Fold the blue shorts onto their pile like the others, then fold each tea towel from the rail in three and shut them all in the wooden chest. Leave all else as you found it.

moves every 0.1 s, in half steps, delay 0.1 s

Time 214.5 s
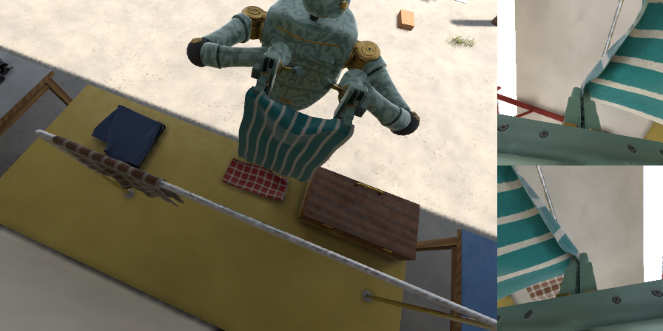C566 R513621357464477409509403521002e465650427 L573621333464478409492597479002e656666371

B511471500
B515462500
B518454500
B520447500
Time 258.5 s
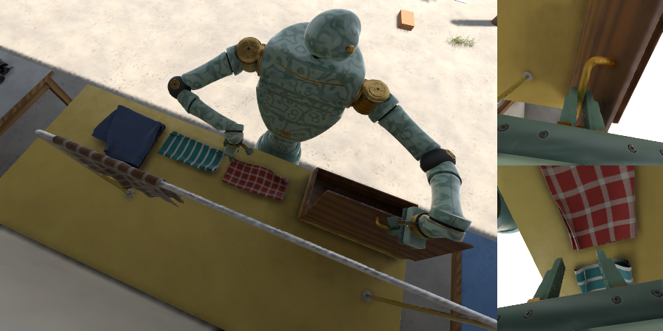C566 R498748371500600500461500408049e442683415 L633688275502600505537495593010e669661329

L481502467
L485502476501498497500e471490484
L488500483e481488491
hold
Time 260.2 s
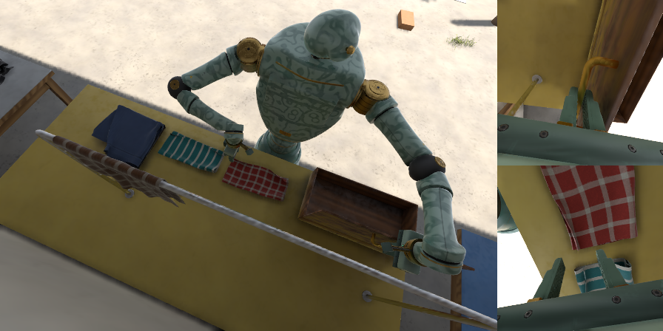C566 R498748371500600500461500408049e442683415 L628691262504599510537489592010e653656320

L495498498
L492500492502498499500
L491502491e482488495
L491502491
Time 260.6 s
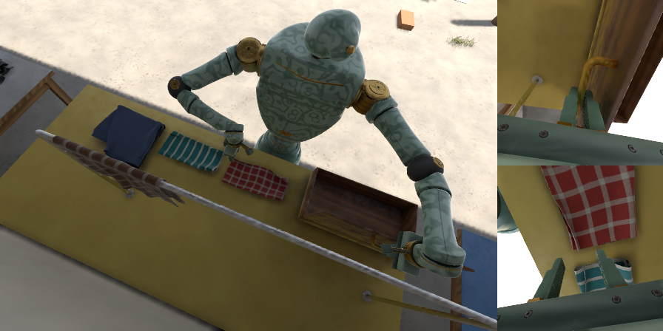C566 R498748371500600500461500408049e442683415 L627691260504599511537488592010e652656319

L491500491
L493500490
L493500494499498498500
L495498498
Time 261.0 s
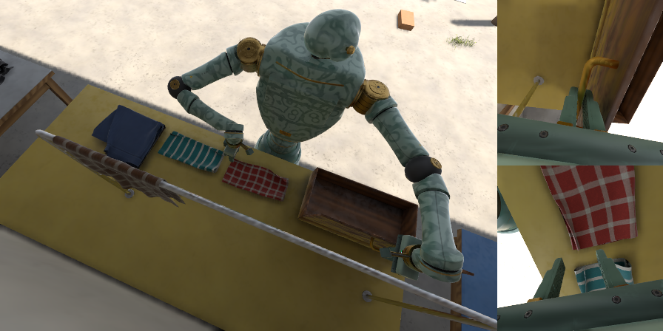C566 R498748371500600500461500408049e442683415 L627692258504599511537488592010e648654318

hold
hold
L495498498500498500500
L494500492
L492502488
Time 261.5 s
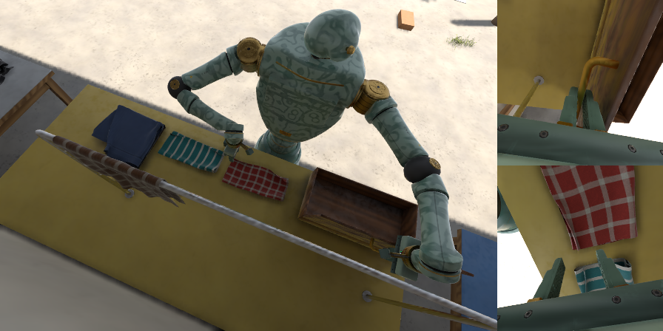C566 R498748371500600500461500408049e442683415 L626692258504599512537488592010e647654318

L492502488
L493502490501498497500
L492504488
L493504490
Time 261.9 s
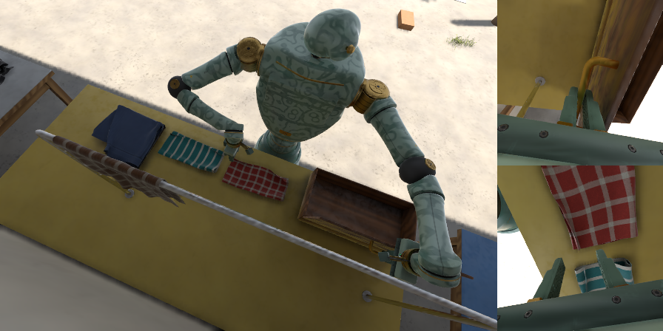C566 R498748371500600500461500408049e442683415 L626692256505599513537487592010e642654317

hold
hold
hold
L498500501
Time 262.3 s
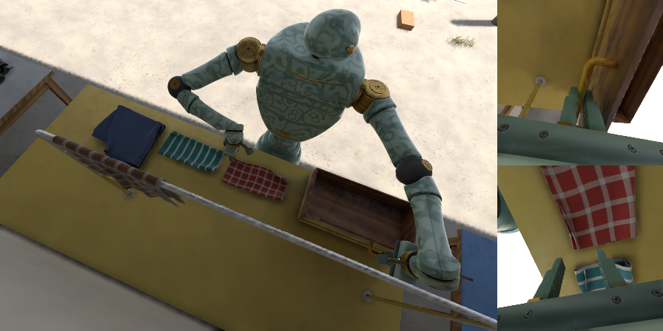C566 R498748371500600500461500408049e442683415 L625693255505599513537486592010e640654316

L500498504498498501500
L501498506
L501498506
hold
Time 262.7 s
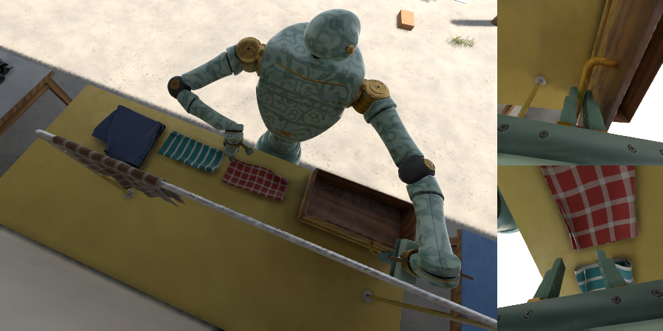C566 R498748371500600500461500408049e442683415 L625692256505599512537487592010e643654317

hold
hold
L499498503500498500510
L499498503500498500506
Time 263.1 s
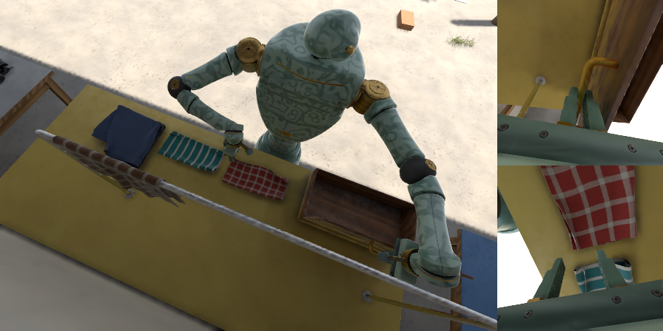C566 R498748371500600500461500408049e442683415 L626692256505599512537487592010e644654317

hold
hold
L500500500500500500506
hold
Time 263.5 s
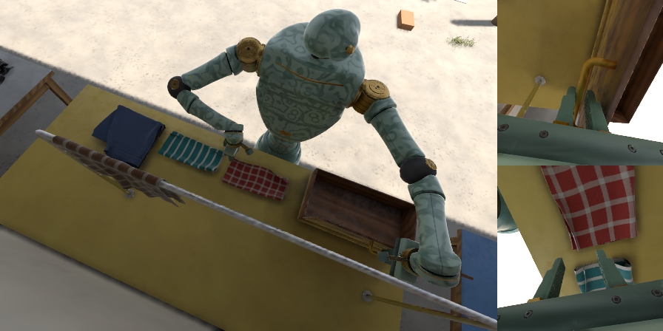C566 R498748371500600500461500408049e442683415 L625692256505599512536487592016e644654317

hold
hold
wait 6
L500492500
L499484498
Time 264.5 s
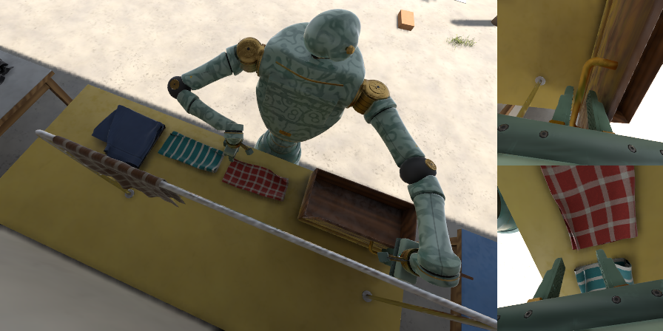C566 R498748371500600500461500408049e442683415 L625692256505599512536487592022e644654317

L498474496
L498466496
L498456496498500501500
L499452498498500501504
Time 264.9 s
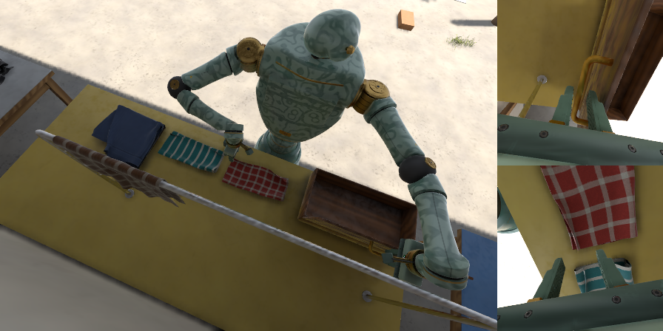C566 R498748371500600500461500408049e442683415 L625688255505599512536487592022e641651317

L496450500496500502500
L492452501493500503503
L492456501493500503500
L493462503495500502500
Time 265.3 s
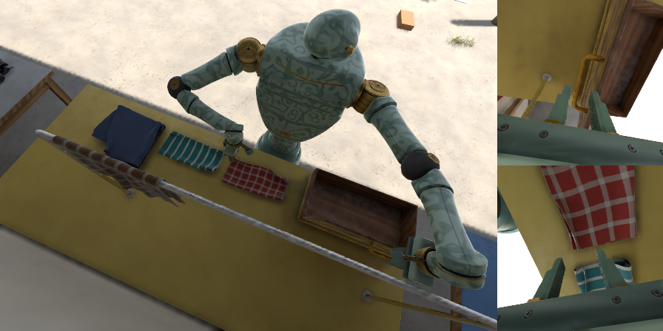C566 R498748371500600500461500408049e442683415 L624677255503600508537491593029e639645317

L492470501495500502500
L494480501
L496490502
L499496503
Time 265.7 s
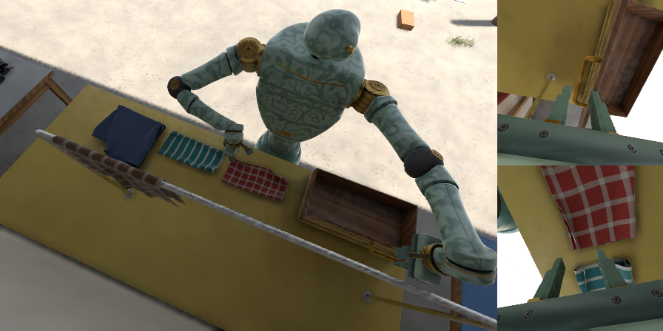C566 R498748371500600500461500408049e442683415 L622671255502600505537495593029e639642318

hold
hold
L492498512498500501503e523494507
L485498524e539494509
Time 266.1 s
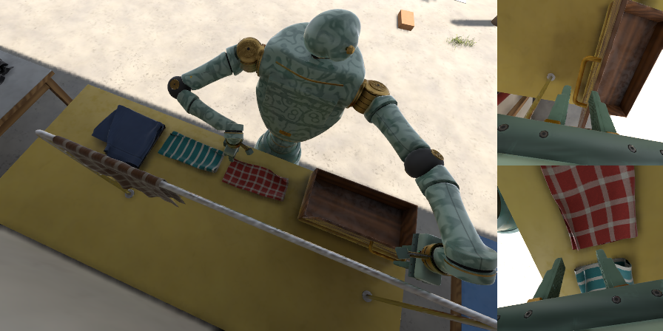C566 R498748371500600500461500408049e442683415 L622671255502600505537495593029e639642318

R503500501 L475500542498500501500e551498512
R503502501 L465502555498500501503e556496519
R504502500 L458502569
R503502503 L453504578499500503500
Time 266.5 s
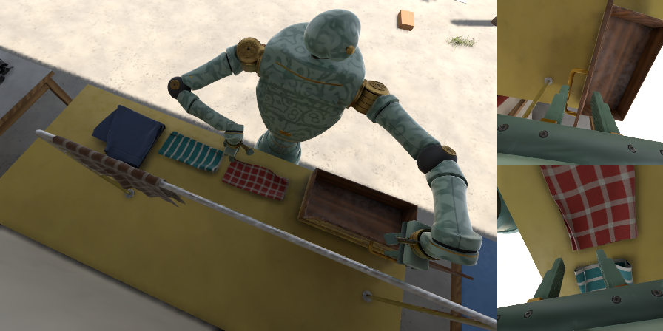C566 R499748371500600500461500408049e442684414 L616671265502600503537496593035e649641321

R503502501 L452506578499500503500
R503502501500498500503 L451506577499500503504
R504502500 L450508575498500501500
R504502500 L450508570498500501500
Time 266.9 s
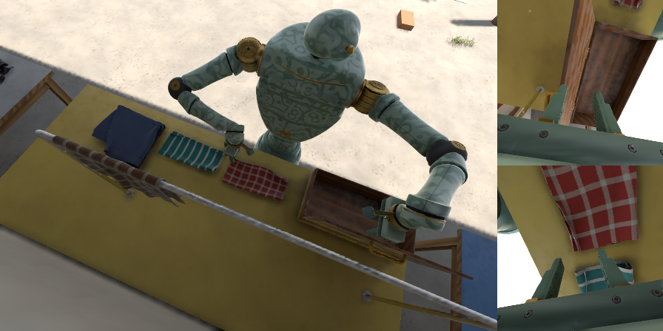C566 R499749371500600500461500408052e442684414 L608673279501600502537498593039e657640324

R504502500 L451510568499500503500
R503502501 L450512566499500503505
R503502501 L450520564
R503502501 L447528563
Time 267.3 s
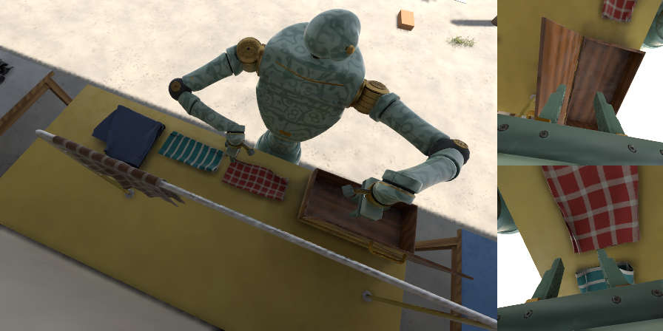C566 R500749371500600500462500408052e443685413 L596675294500600499537500593044e659640325

R504502500498500501500 L446538561
R504502500 L448544560500500500504
R504502500 L449550558
R503502501500498500503 L449556558
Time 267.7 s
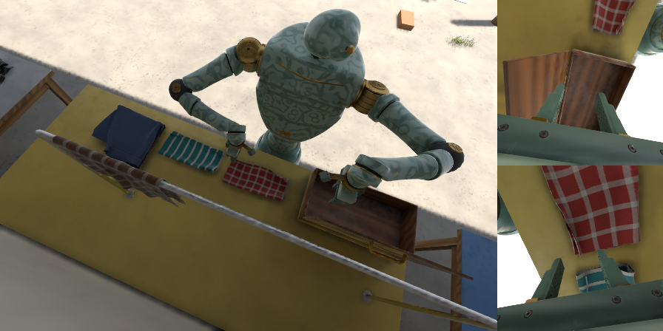C566 R501750371500600499462499408052e443685413 L585684307501600499537501593048e655641323

R503504501 L450562555
L452566554503500501504
R503502501 L455570553
R504502500498500501500 L459570551
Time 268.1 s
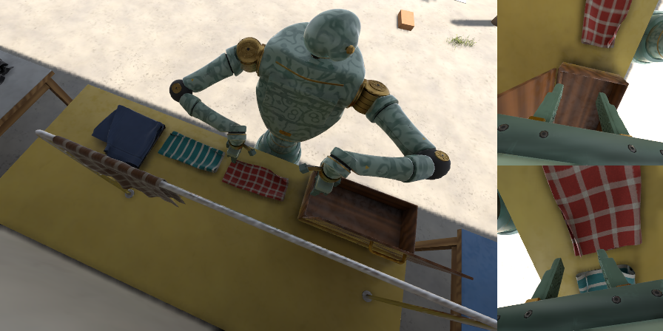C566 R501751371500600499462499407052e443686413 L575697318501600500537500593052e648646319

R504502500 L463570549
R504502500 L467570550498500501504
R504502500 L473570547
R504504500 L478568545e468550492
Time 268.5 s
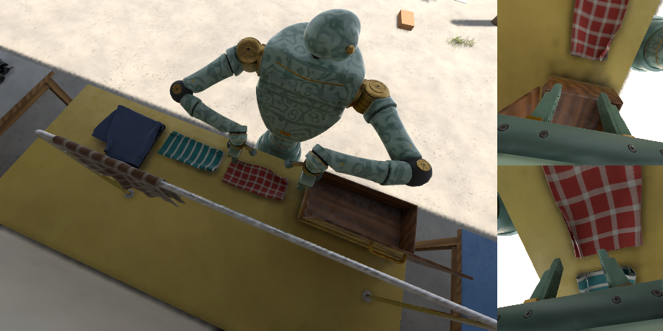C566 R502751371500600499463498407055e444686412 L567712328501600500537500593056e639653316

R504504500498500501500 L479570542499500503500
R504504500498500501503 L481572541
R504502500 L483574540498500501500
R504504500 L486576541498500501503
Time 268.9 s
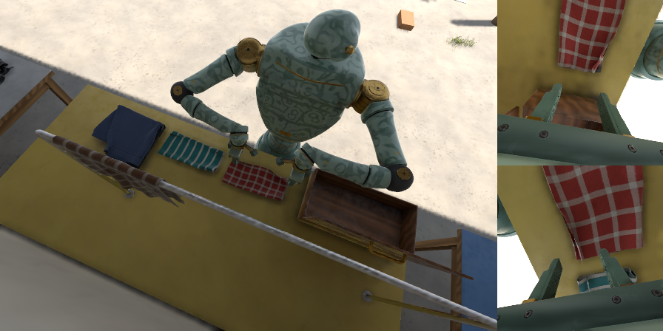C566 R503752371499600498463498407058e444687412 L563727337500600499536501593056e632663315

R504504500 L487580539
R505504502498498501500 L488582538496502502500
R505504502 L492576532
R503504503 L495566528
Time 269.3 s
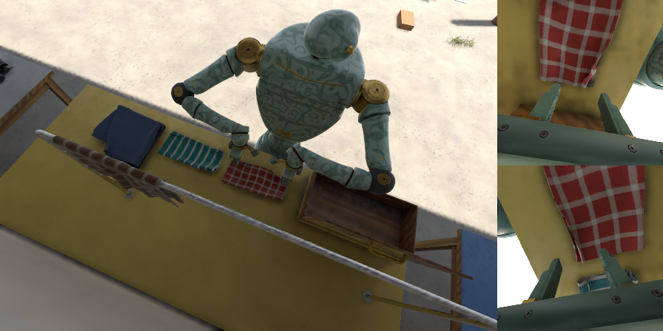C566 R504753371499600497463497407058e445688411 L560744345500600497537503593059e626675316

R503504501 L498550521
L500534515
L500516509
hold
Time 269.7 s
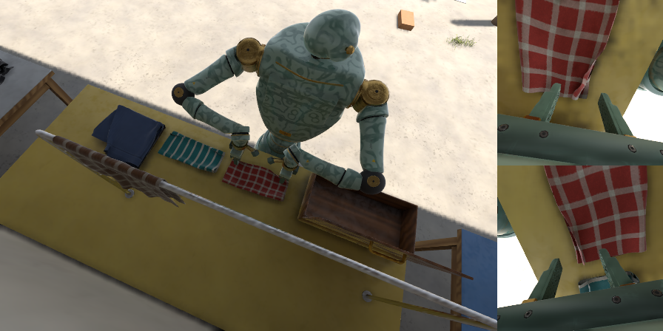C566 R504754371499600497463497407058e445689411 L560754349499600497537503593059e623683318

L500500500
hold
R502500499
R500506500 L501504502498500501500
R500512500498500501500 L501512502
R500520500 L501520502498500501500
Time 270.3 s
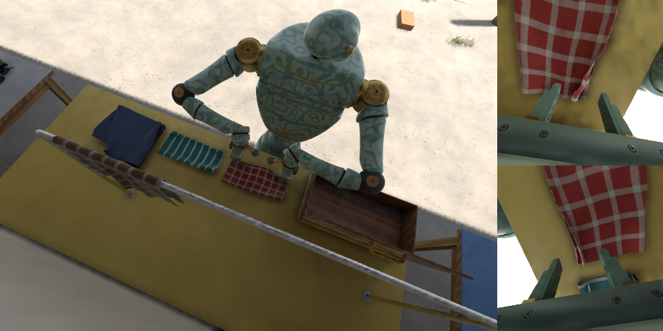C566 R504754371499600497463497407058e445689411 L560754349499600497537503593059e623684319

R501526497498500501500 L500526500
R499534498498500501500 L498532501498500501500e503528512
R498538496496500502500 L499536503496500502500
R498536496 L499534503
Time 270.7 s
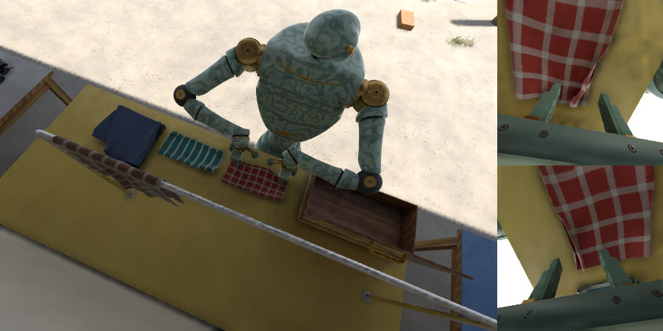C566 R504760370498600496464495407058e446692412 L559760349499600496537504593059e623688320

R499530498 L498528501496500502500
R499524498498500501500 L498522501
R499516498 L500516500
R500508500
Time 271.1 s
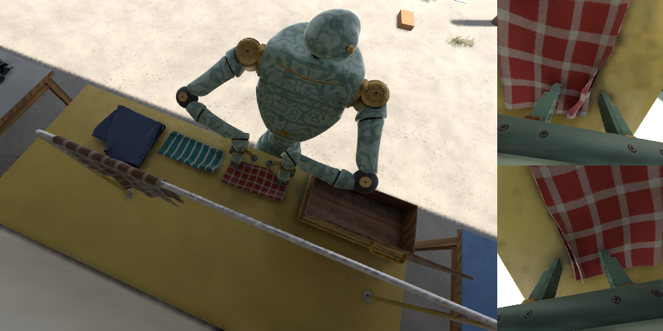C566 R504767370497600494464494407058e448695413 L559766349498600494537507593059e623693322

hold
hold
R502502499497500499496 L500504500498500501495
R501502497497500499490 L500504500498500501489
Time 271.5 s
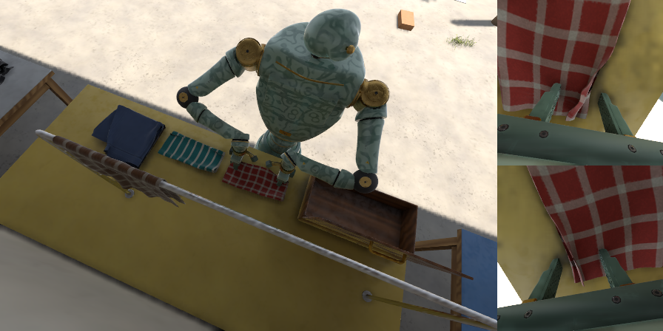C566 R504768370497600494464494407058e448696413 L559766349498600494537506593058e623693322

L499504494
R498502495500500500493 L499504494500500500494
hold
R498500495498500501494 L499502492497498499493
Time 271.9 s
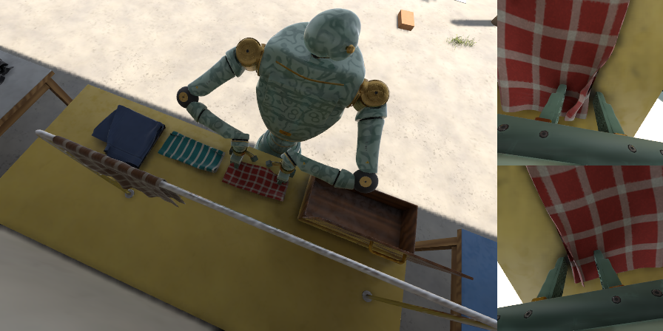C566 R504768370498600494464494407042e448696413 L559767350497600495537505593043e624693322

hold
R499500494498500501493 L498502495498500501493
L498502495
R500500496500500500493 L498502496498500501493
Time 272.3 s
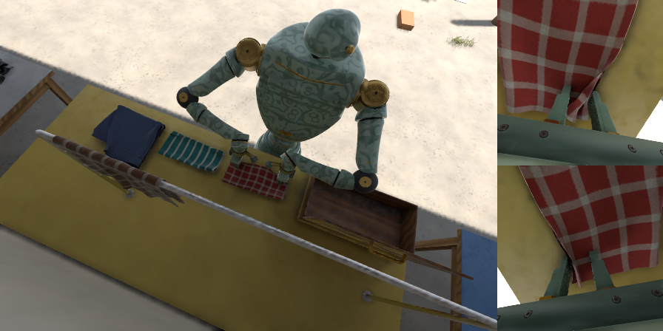C566 R503768369497600494464493407029e448696413 L559767348497600494537506593029e623693322

hold
R499500498500502500494 L499502498500500500494
R499500498 L501502497
R499500498500500500493 L501502497500498500493
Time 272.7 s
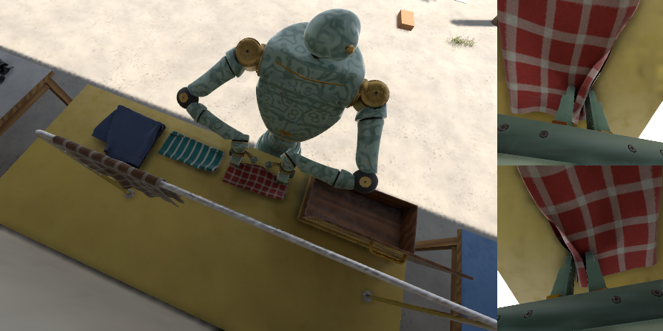C566 R503768368497600494463493407017e448696412 L558767348497600493537507593017e623693322

hold
R497502497500500500496 L499504498500500500495
hold
R498504496500500500495 L501504497
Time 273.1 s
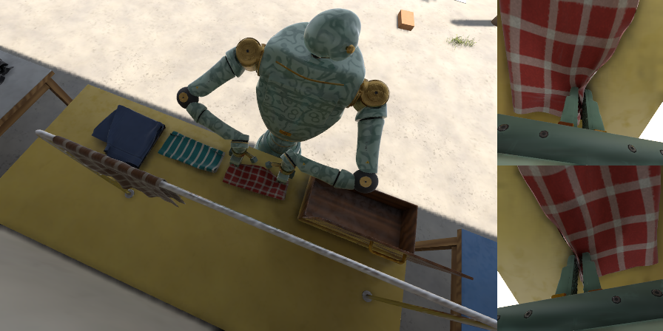C566 R503767368497600493463493407009e448696412 L558766348497600493537508593008e623693322

R498504496500500500495 L500504496
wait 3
R498506501
hold
hold
